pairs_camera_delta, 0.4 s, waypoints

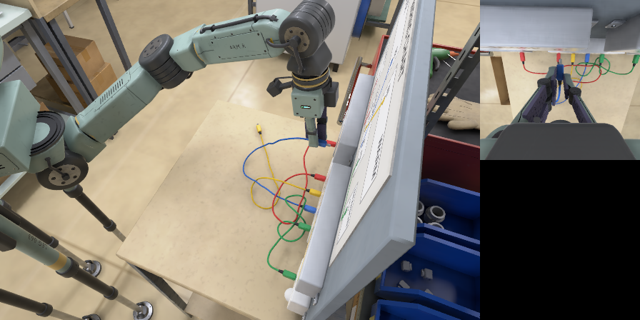R 162 -51 650, 23 63 74, -37 76 -53, 11. Base. Camera 716, -4 -59 -81

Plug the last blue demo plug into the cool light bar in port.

position x=+18 y=+8 z=-4 rotation rx=-0.2 ry=+0.7 rz=-0.4 grip=-5
